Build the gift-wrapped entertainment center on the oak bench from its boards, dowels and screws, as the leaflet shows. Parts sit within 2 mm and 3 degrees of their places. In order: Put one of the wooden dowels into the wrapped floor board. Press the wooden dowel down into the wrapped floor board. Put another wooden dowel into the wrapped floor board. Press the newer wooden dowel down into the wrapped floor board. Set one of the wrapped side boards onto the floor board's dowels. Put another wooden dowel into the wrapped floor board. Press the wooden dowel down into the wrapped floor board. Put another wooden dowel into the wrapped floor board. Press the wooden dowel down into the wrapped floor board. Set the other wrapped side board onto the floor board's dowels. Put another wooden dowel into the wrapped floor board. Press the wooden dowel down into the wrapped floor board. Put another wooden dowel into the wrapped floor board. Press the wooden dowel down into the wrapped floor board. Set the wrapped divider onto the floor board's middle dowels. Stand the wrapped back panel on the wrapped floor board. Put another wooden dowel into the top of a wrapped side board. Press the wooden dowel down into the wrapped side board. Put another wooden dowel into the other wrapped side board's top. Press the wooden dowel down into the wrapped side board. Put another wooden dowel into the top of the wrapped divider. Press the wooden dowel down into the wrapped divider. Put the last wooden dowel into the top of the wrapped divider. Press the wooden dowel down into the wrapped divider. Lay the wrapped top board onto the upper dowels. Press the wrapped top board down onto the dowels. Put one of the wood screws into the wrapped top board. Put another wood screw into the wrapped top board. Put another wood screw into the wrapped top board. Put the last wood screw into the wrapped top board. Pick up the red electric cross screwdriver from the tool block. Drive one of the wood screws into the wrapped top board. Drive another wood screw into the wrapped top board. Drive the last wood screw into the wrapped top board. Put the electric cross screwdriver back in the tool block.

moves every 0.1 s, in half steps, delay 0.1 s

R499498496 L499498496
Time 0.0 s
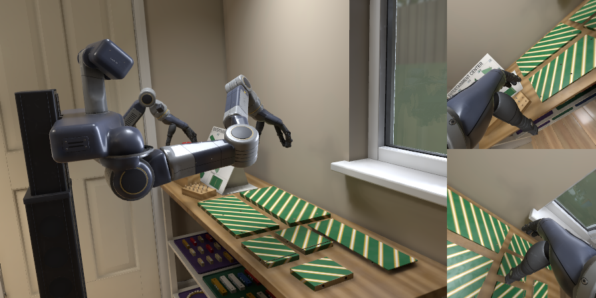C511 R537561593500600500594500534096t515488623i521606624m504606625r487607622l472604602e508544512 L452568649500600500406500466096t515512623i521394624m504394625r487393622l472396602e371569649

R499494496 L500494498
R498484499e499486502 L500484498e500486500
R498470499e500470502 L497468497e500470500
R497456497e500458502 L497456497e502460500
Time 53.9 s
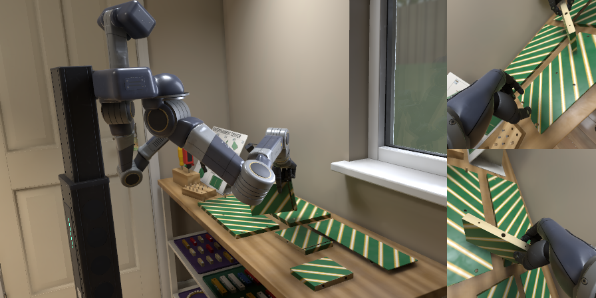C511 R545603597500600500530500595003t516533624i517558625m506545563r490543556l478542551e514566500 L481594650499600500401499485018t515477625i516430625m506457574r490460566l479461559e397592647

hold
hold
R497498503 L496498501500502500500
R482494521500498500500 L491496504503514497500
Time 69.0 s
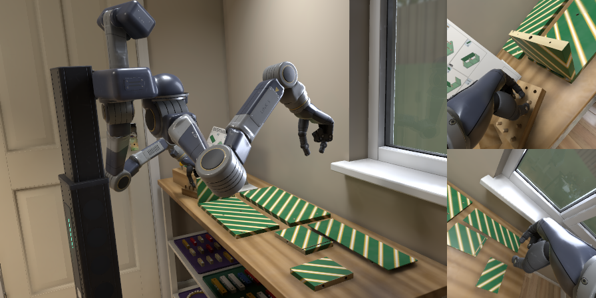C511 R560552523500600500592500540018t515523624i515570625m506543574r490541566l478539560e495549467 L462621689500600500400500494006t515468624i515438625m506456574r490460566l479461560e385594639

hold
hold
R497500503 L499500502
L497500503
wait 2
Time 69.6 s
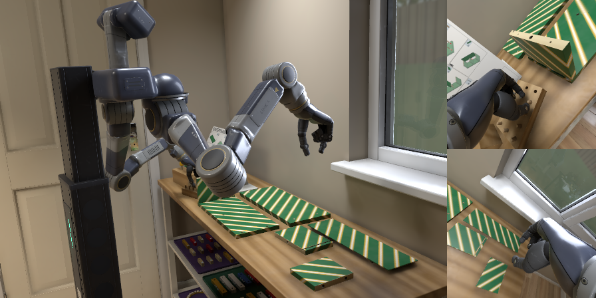C511 R560553523500600500592500540018t515523624i515570625m506543574r490541566l478539560e495549467 L462621690500600501400500494006t515468624i515438625m506456574r490460566l479461560e385594639

hold
L499514496
L499526494498498500500
L497524497
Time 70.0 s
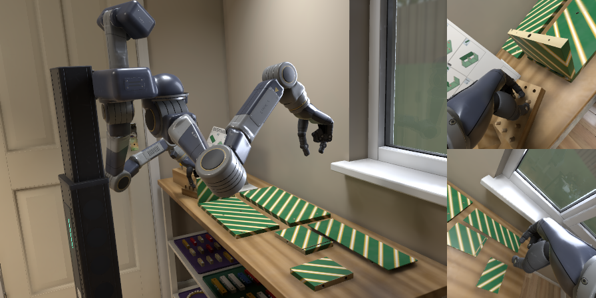C511 R560553523500600500592500540018t515523624i515570625m506543574r490541566l478539560e495549467 L462623689500600500400500494006t515468624i515438625m506456574r490460566l479461560e386595638

L498516499
L498508500
hold
Li500500501
Lt500501500
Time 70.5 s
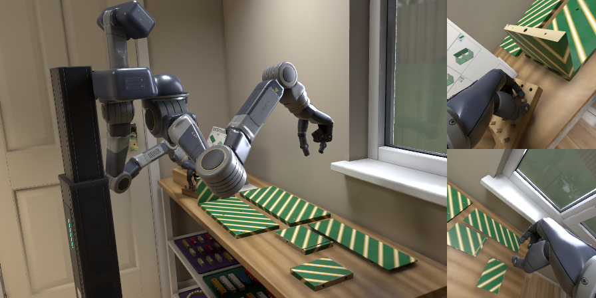C511 R560553523500600500592500540018t515523624i515570625m506543574r490541566l478539560e495549467 L462626689500600500400500493006t515468624i515438625m506456574r490460566l479461560e386595636

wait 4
Lt500495500i500505500
hold
Lt500495500i501506500
Lt500495500i501508499
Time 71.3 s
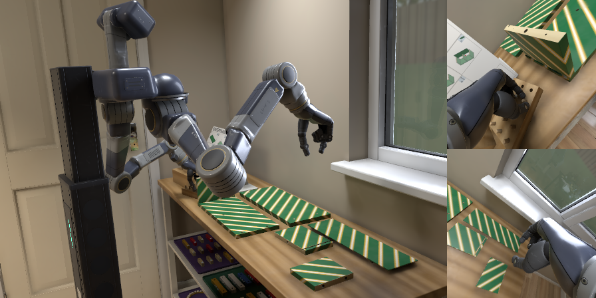C511 R560553523500600500592500540018t515523624i515570625m506543574r490541566l478539560e495549467 L462625689500600500400500493001t515465624i516441626m506456574r490460566l479461560e386595636

Lt500495500i501508499
Lt500499500i501505499
Lt500495498i501507498m500500499r500500499l500500499
L496502501t501491496i502511496m500500497r500500497l500500498
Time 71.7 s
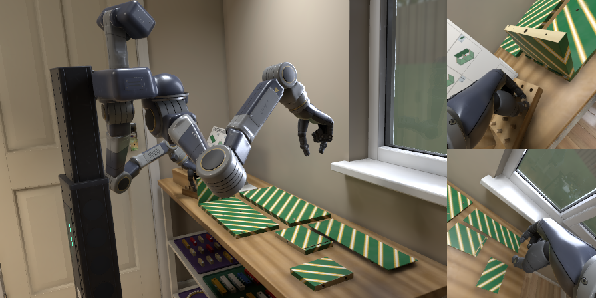C511 R560553523500600500592500540018t515523624i515570625m506543574r490541566l478539560e495549467 L462625689500600500400500493000t515464625i516444626m506456574r490460566l479461560e386595636

Lt502487495i502512495l501500497
Lt502488496m500500497r500500497
Li502512495m500500497r500500497l501499497
Lm500500497r500500497
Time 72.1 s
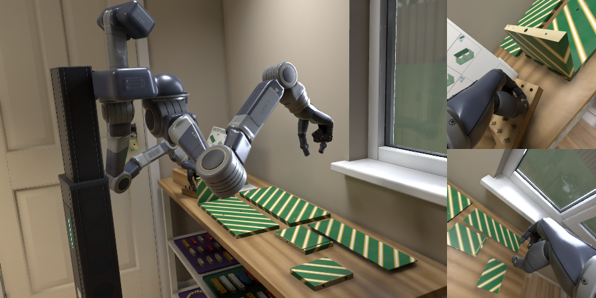C511 R560553523500600500592500540018t515523624i515570625m506543574r490541566l478539560e495549467 L462626689500600500400500493000t515462624i516445626m506456571r490460563l479461557e386595636

Li502512496m500500497r500500497l500500498
Lm500500497r500500497l500500498
hold
Lm500500497r500499498l500499498
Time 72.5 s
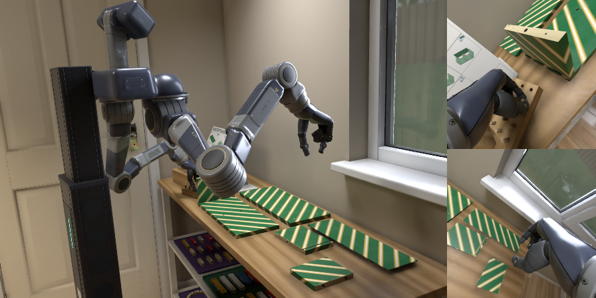C511 R560553523500600500592500540018t515523624i515570625m506543574r490541566l478539560e495549467 L462625689500600500400500493000t515462624i516445626m506456567r490460559l479460554e386595636

hold
hold
Lt502488496m500499498r500499499l500499499
hold
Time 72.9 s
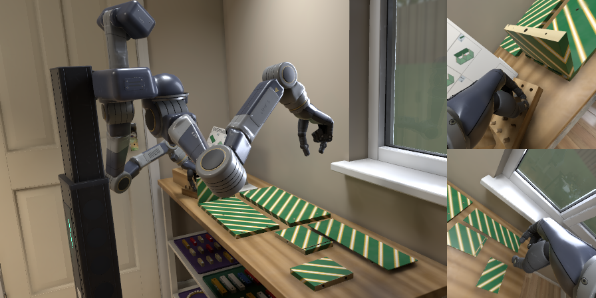C511 R560553523500600500592500540018t515523624i515570625m506543574r490541566l478539560e495549467 L462625689500600500400500493000t515463624i516446626m506456564r490459558l479460552e386595636

hold
Lr499499499l500499499
hold
hold
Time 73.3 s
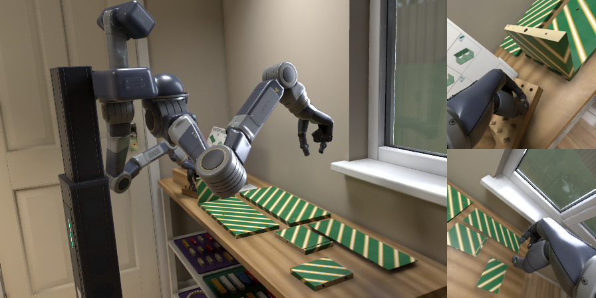C511 R560553523500600500592500540018t515523624i515570625m506543574r490541566l478539560e495549467 L462625689500600500400500493000t515463624i516445626m506455563r490458556l478458551e386595636

L498494500
L498484500
L498472500t502490497i502510497r500499500
L499460496t501493498i501507498
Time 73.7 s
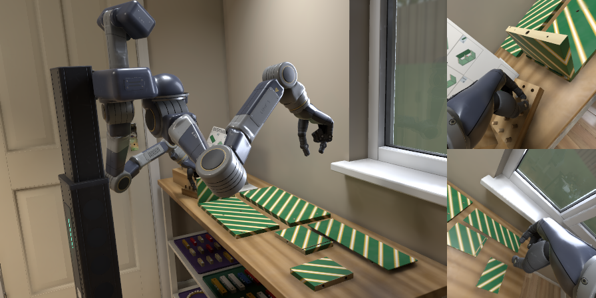C511 R560553523500600500592500540018t515523624i515570625m506543574r490541566l478539560e495549467 L462623689500600500400500493000t515462624i516445626m506455563r490458556l478458551e386595637

L512436483t501494498i501506498m500500502r500500501l501501501
L529412464t501494499m500501503r500500502l501501502e497482546
L536410452500502500500r500501502
R498500500 L539418448i501507498r500500502l500501502
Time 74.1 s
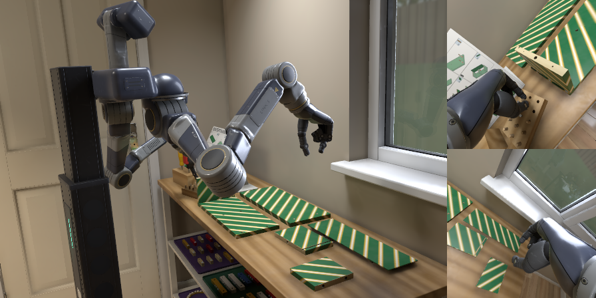C511 R560552523500600500592500540018t515523624i515570625m506543574r490541566l478539560e495549467 L466608684500600500400500493000t515463624i516445626m507456565r490458558l479459552e385593643

L543430438500500500500t502492497i501508497r500500501
L545440432t502494498i501506498
L547458423t501494498
L550476416m500500501e538492522
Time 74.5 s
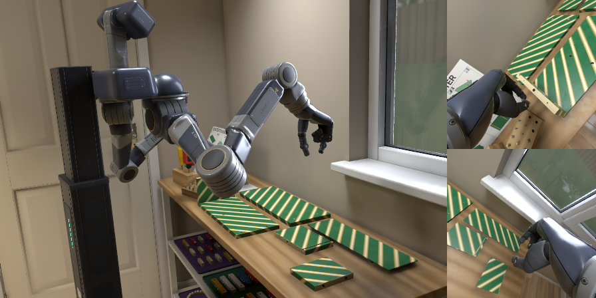C511 R560553524500600500592500540018t515523624i515570625m506543574r490541566l478539560e495549467 L476593670500600501400500494000t516463624i516445626m506456566r490458559l478460554e390589653

L551496412e540498511
L551510410e541502499
L549520410e541506490
L547526413e540508486
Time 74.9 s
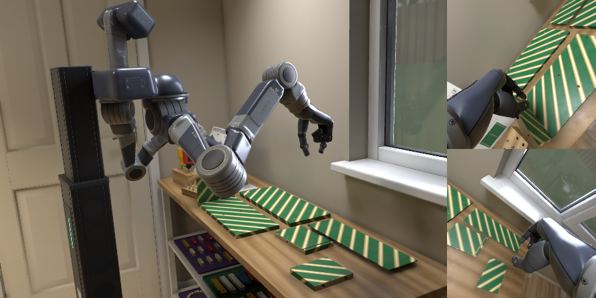C511 R560553523500600500592500540018t515523624i515570625m506543574r490541566l478539560e495549467 L488593650499600500400499494000t515463624i517445626m506456567r490458559l478460554e399588656

L548532415e540508486
L546536415e542504486
L546536417t501493498
L546536417t501492498i501508498
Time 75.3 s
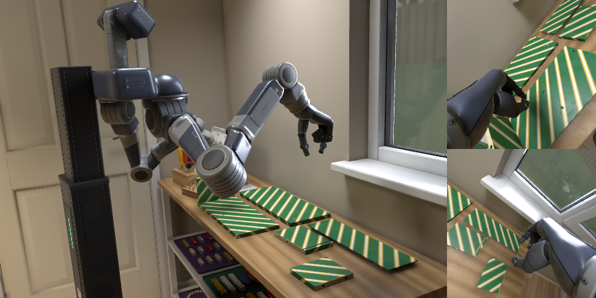C511 R560553523500600500592500540018t515523624i515570625m506543574r490541566l478539560e495549467 L499601631499600500400499494000t515463624i517445626m506456567r490458559l478460554e409589653

L546536415t501491497i501509497m500500499r500500499l501499499
L546536417t501490497i501511496m500499498r500499498
L546536417t502489497i502512496m500500497l500499498e560488486
L548536417t502488496i502512496m500500497r500499498e564484485
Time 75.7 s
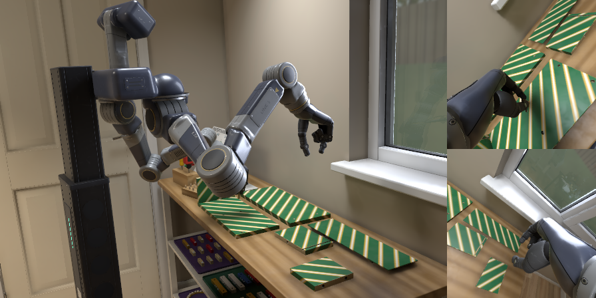C511 R560553523500600500592500540018t515523624i515570625m506543574r490541566l478539560e495549467 L510609612499600501400499494000t515462624i516445626m506455565r490457558l479459553e420589649

L548534419m500500498
L548532419l500500499
L550530416
L547528421t500492497i502510496
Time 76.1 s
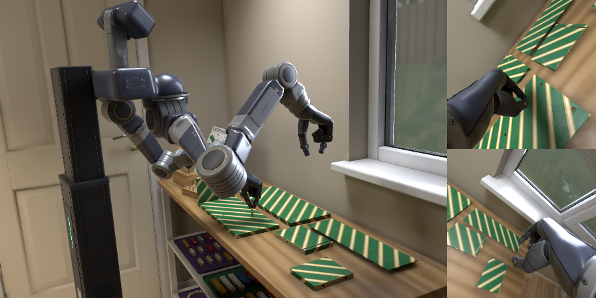C511 R560553523500600500592500540018t515523624i515570625m506543574r490541566l478539560e495549467 L521617594499600501400499494000t516459623i517449625m507455563r490457556l478458551e435585644

L528526452
L507522488
L499514504
hold
